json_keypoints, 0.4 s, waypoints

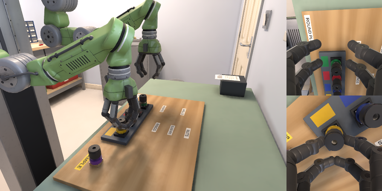R 499 -85 75, 0 0 -100, 54 84 0, 24, tips 18 -19 146, 18 21 146, -18 5 141, -18 -5 141. L 483 215 142, 0 0 -100, 100 -7 0, 41, tips 19 28 146, 18 -29 147, -18 -28 147, -18 28 147. Base. Camera 729 -500 374, -33 85 -40, 94 35 -2
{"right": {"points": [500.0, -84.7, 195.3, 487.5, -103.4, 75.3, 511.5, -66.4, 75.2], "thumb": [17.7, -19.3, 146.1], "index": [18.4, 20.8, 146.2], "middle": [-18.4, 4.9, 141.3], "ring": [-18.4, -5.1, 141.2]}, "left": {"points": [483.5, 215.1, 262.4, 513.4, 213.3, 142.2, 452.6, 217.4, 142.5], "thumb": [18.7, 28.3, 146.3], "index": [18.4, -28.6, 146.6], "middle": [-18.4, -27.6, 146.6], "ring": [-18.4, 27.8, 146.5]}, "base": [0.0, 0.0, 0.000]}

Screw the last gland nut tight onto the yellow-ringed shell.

{"right": {"points": [491.0, -92.1, 194.7, 476.6, -96.8, 74.8, 504.5, -87.9, 74.6], "thumb": [18.2, 8.2, 133.3], "index": [18.4, -18.2, 125.3], "middle": [-18.4, -15.2, 129.2], "ring": [-18.4, 15.6, 129.2]}, "left": {"points": [483.7, 215.3, 262.2, 513.6, 213.5, 142.1, 452.7, 217.6, 142.4], "thumb": [19.1, 28.6, 146.6], "index": [18.4, -29.0, 146.8], "middle": [-18.4, -27.3, 146.8], "ring": [-18.4, 27.9, 146.5]}, "base": [0.1, 0.1, 0.000]}
